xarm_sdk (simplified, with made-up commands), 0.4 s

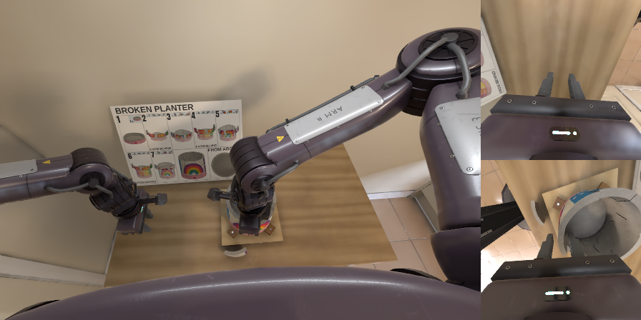R 304 -44 133, 0 0 -100, 98 -19 0, 30. L 344 262 81, 0 0 -100, -100 1 0, 30. Base. Camera 127 -4 702, 57 -5 -82, -8 -100 0
right.set_servo_cartesian([304.4, -44.3, 132.9, -179.8, 0.2, 79.0])
right.set_gripper_position(231)
left.set_servo_cartesian([343.9, 262.0, 80.8, 180.0, -0.2, -90.6])
left.set_gripper_position(233)
base.move(0.0, 0.0, 0.0)

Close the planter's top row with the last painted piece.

right.set_servo_cartesian([311.8, -91.1, 185.3, -179.9, 0.1, 79.0])
left.set_servo_cartesian([312.5, 185.4, 80.9, 182.4, -2.4, -90.7])
